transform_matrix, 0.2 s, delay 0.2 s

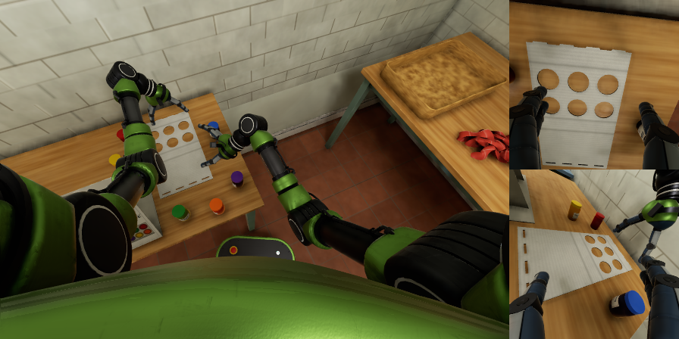R 493 222 127, 24 87 -44, 85 3 53, 126, tips 0 -75 146, 12 74 147, -12 74 147. L 653 404 100, 0 0 -100, 45 -89 0, 126, tips 0 75 146, 12 -74 147, -12 -74 147. Base. Camera 94 5 821, 41 2 -91, 6 -100 0
right matrix: -0.467 0.850 0.242 0.493 0.499 0.027 0.866 0.222 0.730 0.525 -0.437 0.127; gripper: 0.126; thumb: 0.000 -0.075 0.146; index: 0.012 0.074 0.147; middle: -0.012 0.074 0.147
left matrix: 0.892 0.452 0.001 0.653 0.452 -0.892 0.000 0.404 0.001 0.000 -1.000 0.100; gripper: 0.126; thumb: 0.000 0.075 0.146; index: 0.012 -0.074 0.147; middle: -0.012 -0.074 0.147
base: 0.000 0.000 0.000

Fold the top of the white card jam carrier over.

right matrix: -0.468 0.850 0.243 0.492 0.499 0.027 0.866 0.231 0.730 0.526 -0.437 0.095
left matrix: 0.892 0.452 0.000 0.653 0.452 -0.892 0.001 0.405 0.001 -0.001 -1.000 0.066; gripper: 0.117; thumb: 0.000 0.063 0.149; index: 0.012 -0.065 0.149; middle: -0.012 -0.065 0.149
